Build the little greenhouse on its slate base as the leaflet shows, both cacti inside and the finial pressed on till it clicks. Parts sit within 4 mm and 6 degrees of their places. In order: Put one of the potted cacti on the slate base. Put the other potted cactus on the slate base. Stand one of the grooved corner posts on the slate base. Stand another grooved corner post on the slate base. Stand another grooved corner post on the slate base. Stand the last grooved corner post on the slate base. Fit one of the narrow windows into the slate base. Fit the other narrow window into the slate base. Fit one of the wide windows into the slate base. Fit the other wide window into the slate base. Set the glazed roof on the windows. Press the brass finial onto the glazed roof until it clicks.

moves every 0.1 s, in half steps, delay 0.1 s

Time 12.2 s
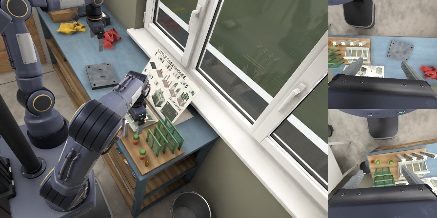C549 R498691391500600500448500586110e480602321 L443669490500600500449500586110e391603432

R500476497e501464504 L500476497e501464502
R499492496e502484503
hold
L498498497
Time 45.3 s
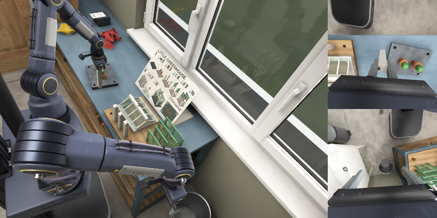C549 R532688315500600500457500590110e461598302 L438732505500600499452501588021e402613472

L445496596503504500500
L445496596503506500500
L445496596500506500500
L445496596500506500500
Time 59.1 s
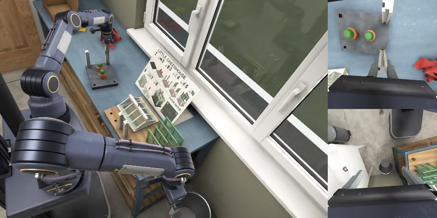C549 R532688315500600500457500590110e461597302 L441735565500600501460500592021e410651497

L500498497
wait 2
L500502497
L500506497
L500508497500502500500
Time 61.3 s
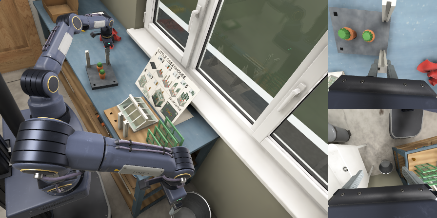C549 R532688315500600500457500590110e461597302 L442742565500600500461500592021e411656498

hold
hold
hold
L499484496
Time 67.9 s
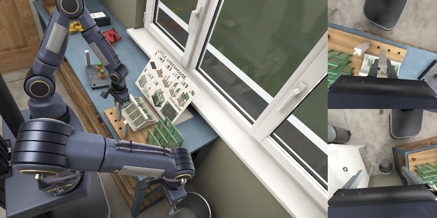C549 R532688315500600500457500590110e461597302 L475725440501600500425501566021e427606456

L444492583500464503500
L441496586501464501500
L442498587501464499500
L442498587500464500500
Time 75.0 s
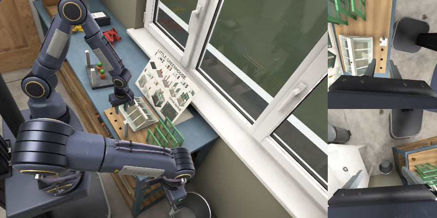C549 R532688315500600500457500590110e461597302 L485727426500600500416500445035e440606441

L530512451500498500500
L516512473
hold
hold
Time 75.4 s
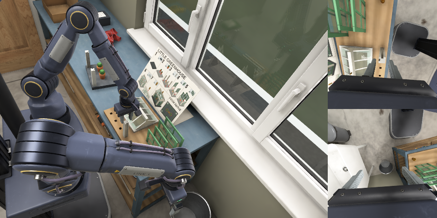C549 R532688315500600500457500590110e461597302 L489729419500600500417500444035e446608436

hold
L499500501
L499502501
L499512501
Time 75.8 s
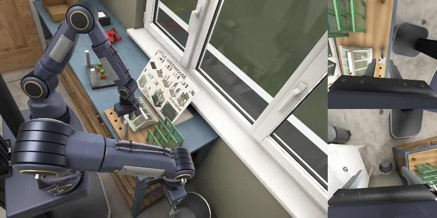C549 R532688315500600500457500590110e461597302 L489730419500600500417500444035e446608436

L497522503
L497536503
L499546501
L499544501
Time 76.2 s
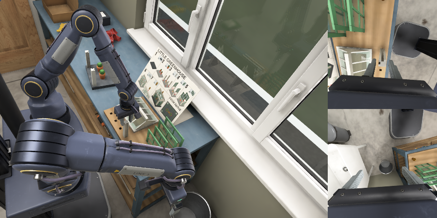C549 R532688315500600500457500590110e461597302 L489737420500600500417500444035e452612435

L497528500
L497514500
hold
hold
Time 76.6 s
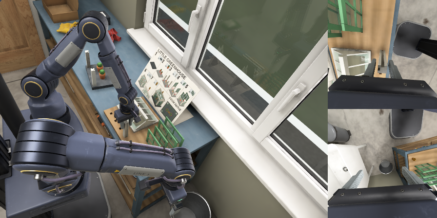C549 R532688315500600500457500590110e461597302 L489742420500600500417500444035e455614434

L499498501499500499475
hold
hold
hold
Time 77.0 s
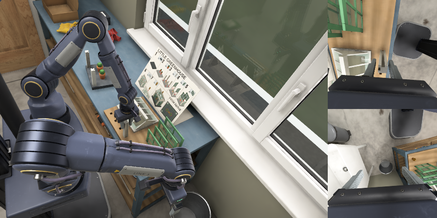C549 R532688315500600500457500590110e461597302 L489742420500600500417500444024e455614434

hold
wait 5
L496500501
hold
hold
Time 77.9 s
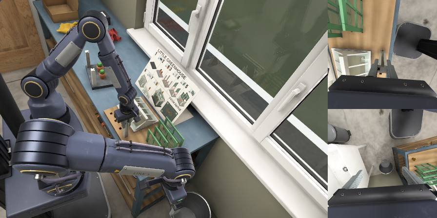C549 R532688315500600500457500590110e461597302 L489742420501600500417500445021e454614434

hold
L499478501501502501500
L499456501501506501500
L496436501500518500500e452472525
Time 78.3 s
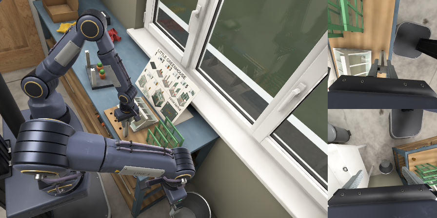C549 R532688315500600500457500590110e461597302 L489737420500600500416500446021e451612435

L496422501499530499500e440470533
L497418506500536500500e440472530
L497418508500538500500
L496424510500538500500
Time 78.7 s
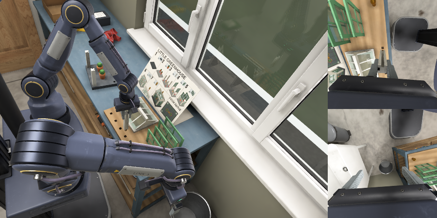C549 R532688315500600500457500590110e461598302 L489720421501600500405501469021e438605442

L496424513500538500500
L494430517500536500500
L494430520500538500500
L493434524500538500500
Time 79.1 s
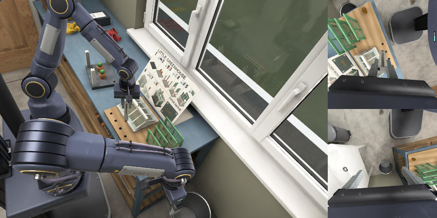C549 R532688315500600500457500590110e461598302 L488704424501600500400501498021e426601445

L493440527500536500500
L493444532501536501500
L493446535501538501500
L491450539500538500500
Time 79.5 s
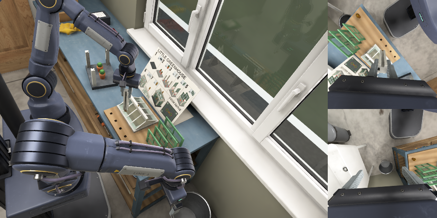C549 R532688315500600500457500590110e461598302 L487691431500600500403500526021e417600447

L488454545500538500500
L488460551500538500500
L487466555500538500500
L485472562500538500500
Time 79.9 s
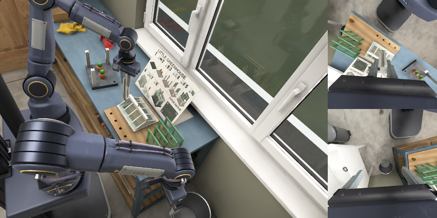C549 R532688315500600500457500590110e461598302 L485682442500600499415501553021e410599449

L484476569500538500500
L482484576501538501500
L482490579501538501500
L479492585500538500500
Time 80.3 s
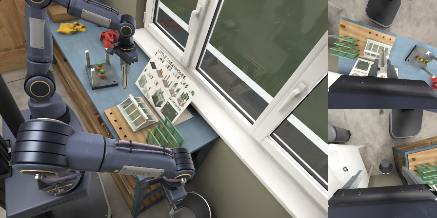C549 R532688315500600500457500590110e461598302 L482679458500600499433500575021e407600451

L476494585501538499500
L475494583501538499500
L475494583500538500500
L471494585500538500500
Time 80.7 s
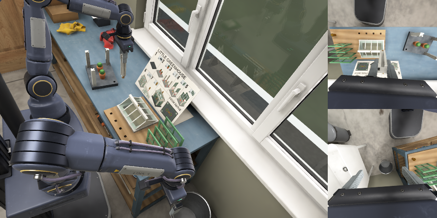C549 R532688315500600500457500590110e461598302 L477678477500600499457501590021e405600453

L469494583503538500500
L468496579503538500500
L467498577500538500500
L469504569500538500500
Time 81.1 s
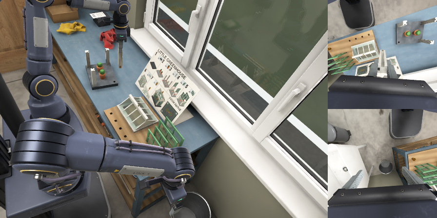C549 R532688315500600500457500590110e461598302 L470677495500600499485501599021e404602456

L472510563501538501500
L475518558503538500500
L478526552501538499500
L480532545500538500500
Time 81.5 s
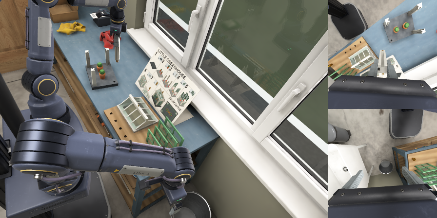C549 R532688315500600500457500590110e461598302 L465681508500600500514500599021e405605461

L481536541500538500500
L484540538501536499500
L485546534501536499500e501520530
L487552530500538500500
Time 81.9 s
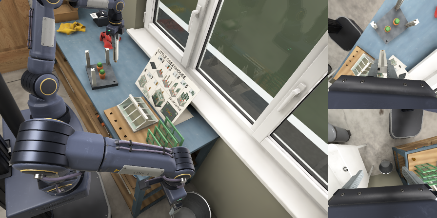C549 R532688315500600500457500590110e461598302 L462690517500600500541500591021e406608467

L487556524500538500500
L488560520501538501500
L491562517503538500500
L493568513501538499500
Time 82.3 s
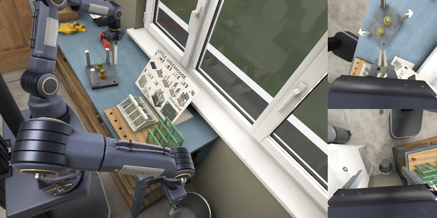C549 R532688315500600500457500590110e461597302 L460704522499600500566501575021e408613473

L494570511500538500500
L494574508500536500500
L496576504501536499500
L496574501501536499500
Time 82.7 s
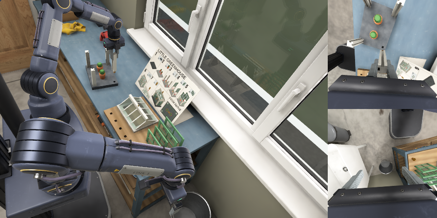C549 R532688315500600500457500590110e461597302 L459721524499600500584501554021e410620479

L499570501500532500500
L500558500500520500500
L499544499
L497522497
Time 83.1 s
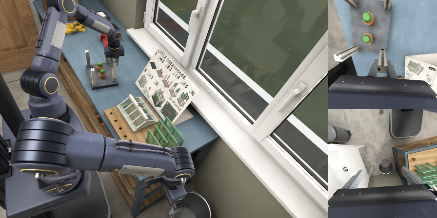C549 R532688315500600500457500590110e461597302 L459734524499600500592501539021e412627484

hold
hold
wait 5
L499500499500502500500
L499504499
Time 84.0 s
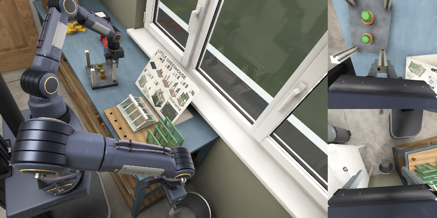C549 R532688315500600500457500590110e461597302 L459735524499600500592500539021e412627485

L499508499
L499508499
L499508499
L499508499
